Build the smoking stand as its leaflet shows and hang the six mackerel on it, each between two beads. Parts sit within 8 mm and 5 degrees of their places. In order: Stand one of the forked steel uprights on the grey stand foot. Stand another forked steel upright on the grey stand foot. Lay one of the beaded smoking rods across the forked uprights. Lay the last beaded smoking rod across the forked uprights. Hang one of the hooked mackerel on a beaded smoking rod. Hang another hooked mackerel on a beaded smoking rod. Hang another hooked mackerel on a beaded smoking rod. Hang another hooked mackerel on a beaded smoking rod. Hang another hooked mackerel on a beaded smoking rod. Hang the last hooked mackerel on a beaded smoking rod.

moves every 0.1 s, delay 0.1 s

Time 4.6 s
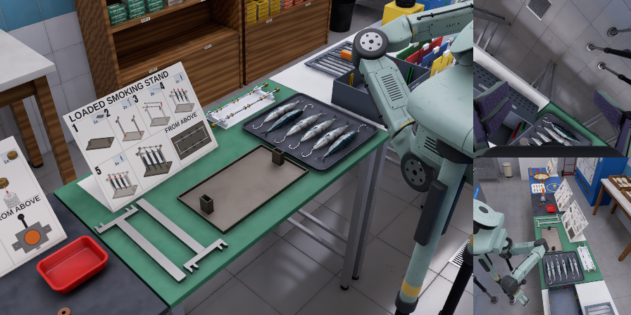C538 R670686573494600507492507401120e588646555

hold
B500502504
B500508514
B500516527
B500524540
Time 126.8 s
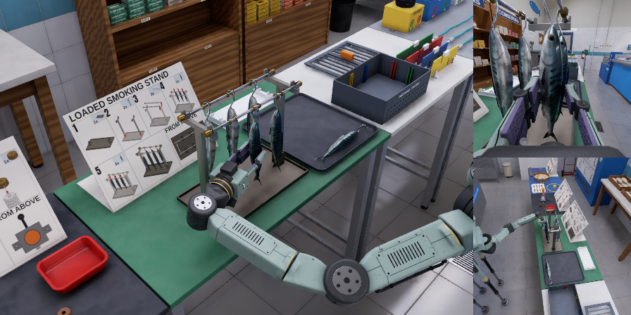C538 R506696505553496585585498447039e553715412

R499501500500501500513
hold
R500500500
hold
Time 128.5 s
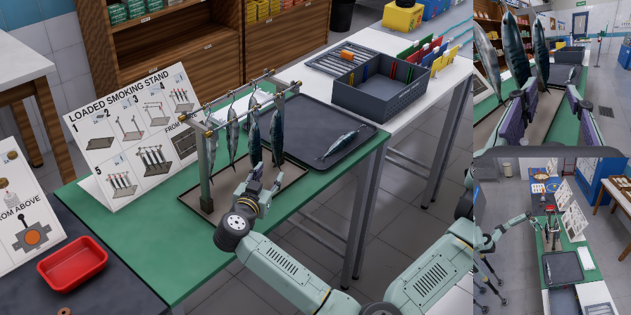C538 R516702489539510591591506460046e567722389

R541519527483507518500
R538517536482506518500
R535515542482505517500
R533513546482504516500e474459523
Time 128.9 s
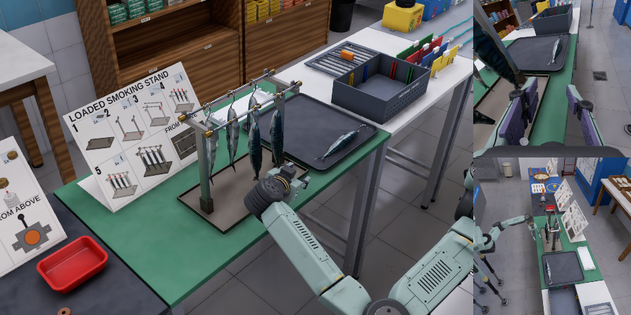C538 R537712501541546579582519446046e566712386

R531511549481503516500
R530509551482501516500
R530506552482501517500
R531504553482500516500e479438567
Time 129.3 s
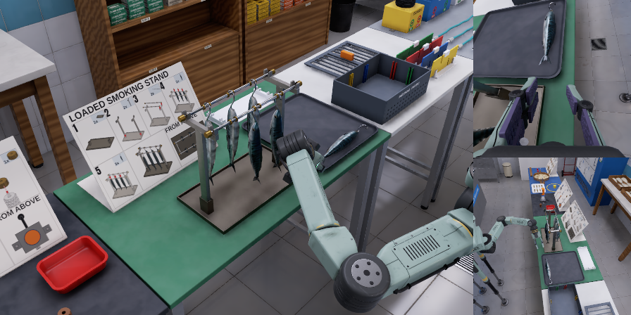C538 R549717519532572562575522437046e554692400

R531503553483499516500e487442577
R533500552483498516500e497444583
R536496549484497516500
R539494544485496515500e515463586
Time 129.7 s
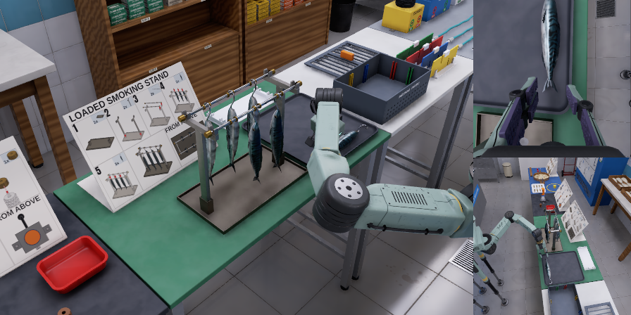C538 R565719544509592537569521431046e548666432

R541493541485495515500e517486587
R534499532488496512500e516502571
R520508520494497507500e511506543
R507510509498498503500
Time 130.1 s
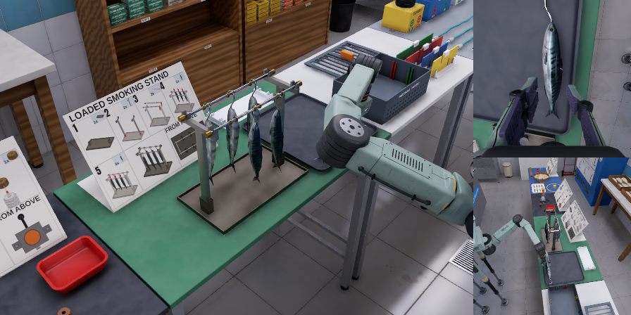C538 R581717561488598516569520430046e555658467

R502506502
hold
R500500500
hold
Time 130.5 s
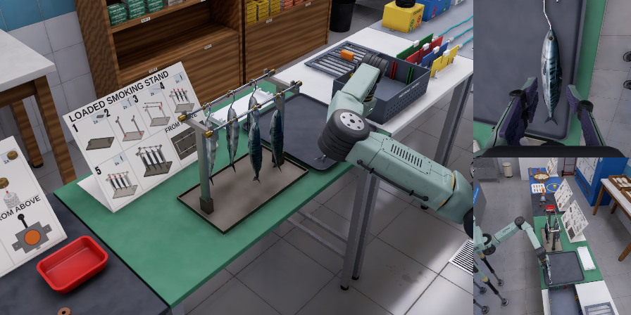C538 R583720564485598514570521431046e556659472

R500502501
R500507502
R500511503
R499514503
R499515503
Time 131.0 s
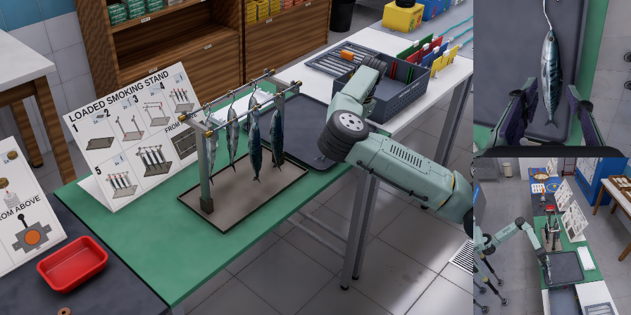C538 R583722564485598514570521431046e556660473

R499514502
R499512502
R499509501
R499505501
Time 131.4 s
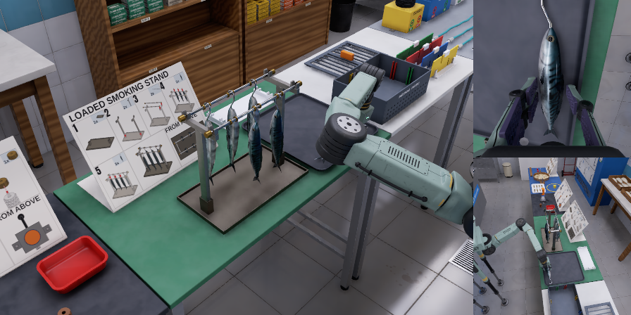C538 R582728565485598514570520431046e555663474

hold
hold
R500500500500500500488
hold
